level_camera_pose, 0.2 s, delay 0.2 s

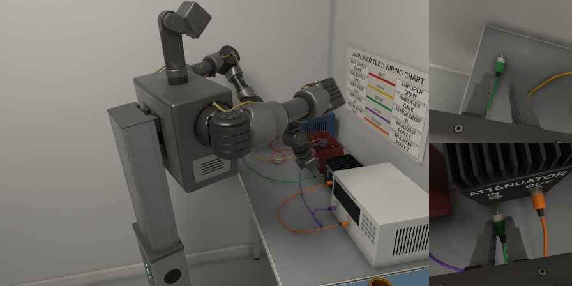R 340 778 1172, 46 89 6, 14 0 -99, 13. L 50 760 1531, -10 81 58, 99 0 16, 26. Base. Camera 836, -5 45 89, 99 11 0
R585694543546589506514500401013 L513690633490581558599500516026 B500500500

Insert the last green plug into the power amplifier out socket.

R586695543546589506513500401000 L512690633
